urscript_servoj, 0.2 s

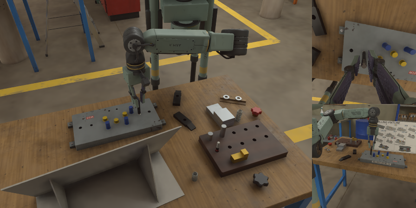R joints -28 112 75 109 64 96 -110, 593 -229 109, 0 0 -100, 41 -91 0, 19. Torso joints 558. Base. Camera 1359 -198 731, -76 3 -65, 6 100 -2
servoj([-0.4856, 1.9511, 1.3017, 1.9024, 1.1199, 1.6823, -1.9225])
rq_move(216)
set_torso([0.558])
set_base([0.000, 0.000, 0.0000])

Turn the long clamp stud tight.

servoj([-0.4988, 1.9674, 1.3096, 1.9144, 1.1070, 1.6646, -2.4569])
set_torso([0.559])
set_base([0.000, 0.000, -0.0001])
